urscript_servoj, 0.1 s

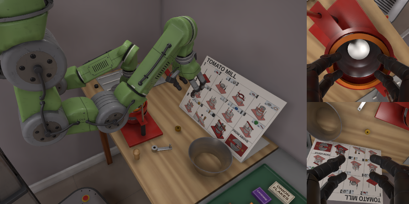R joints 15 -11 70 75 116 158 9, 523 -299 303, 31 0 -95, 0 100 0, 44, tips 19 -30 147, 18 30 146, -18 30 147, -18 -30 147. L joints -33 6 33 74 121 146 94, 458 -47 130, 1 0 -100, -50 87 -1, 63, tips 18 42 147, 18 -37 146, -18 -37 146, -18 41 147. Torso joints 839. Base. Camera -39 -653 794, 55 52 -65, 69 -73 0
servoj([0.2704, -0.1846, 1.2183, 1.3122, 2.0289, 2.7620, 0.1503]) # right
rq_move(167) # right
set_thumb([0.019, -0.030, 0.147]) # right
set_index([0.018, 0.030, 0.146]) # right
set_middle([-0.018, 0.030, 0.147]) # right
set_ring([-0.018, -0.030, 0.147]) # right
servoj([-0.5772, 0.0961, 0.5805, 1.2852, 2.1177, 2.5476, 1.6452]) # left
rq_move(127) # left
set_thumb([0.018, 0.042, 0.147]) # left
set_index([0.018, -0.037, 0.146]) # left
set_middle([-0.018, -0.037, 0.146]) # left
set_ring([-0.018, 0.041, 0.147]) # left
set_torso([0.839])
set_base([0.000, 0.000, 0.0000])

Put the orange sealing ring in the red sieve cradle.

set_index([0.018, 0.030, 0.147]) # right
servoj([-0.5780, 0.0984, 0.5545, 1.2966, 2.1405, 2.5147, 1.6717]) # left
rq_move(0) # left
set_thumb([0.027, 0.085, 0.137]) # left
set_index([0.018, -0.091, 0.133]) # left
set_middle([-0.018, -0.091, 0.133]) # left
set_ring([-0.018, 0.090, 0.133]) # left
set_base([0.000, 0.000, 0.0001])
